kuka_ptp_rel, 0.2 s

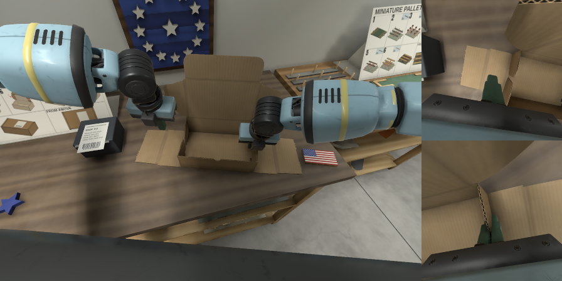R joints 120 25 -116 98 71 -61 82, 547 -112 22, 29 -1 -96, -2 -100 0, 2. L joints 132 37 -116 107 84 -68 70, 531 180 117, 24 3 -97, -2 -100 -4, 0. Torso joints 413. Base. Head 4 53. Camera 183 6 511, 61 4 -79, 7 -100 0

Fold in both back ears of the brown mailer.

R: PTP_REL {A1 0.20, A2 0.03, A3 0.07, A4 0.05, A5 0.11, A6 -0.10, A7 -0.06}
R: GRIP(0.0)
L: PTP_REL {A1 -0.38, A2 6.22, A3 -1.38, A4 -3.25, A5 4.86, A6 0.03, A7 -10.63}
SET_torso({t1 -1.1})
